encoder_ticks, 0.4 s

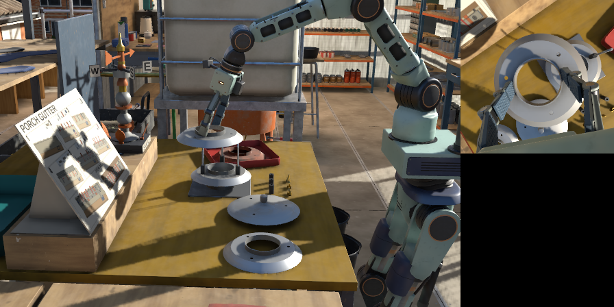R joints -30 36 -25 79 7 50 25, 669 104 1122, 32 -10 -94, -31 -95 0, 93. Torso joints 437. Base. Camera 556 1664 1548, 3 -95 -31, -100 -4 1
1707,2457,1760,2952,2126,2614,2338,93,437,0,0,2048

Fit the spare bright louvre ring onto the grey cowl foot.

1698,2442,1672,2998,2131,2625,2453,79,437,0,0,2048
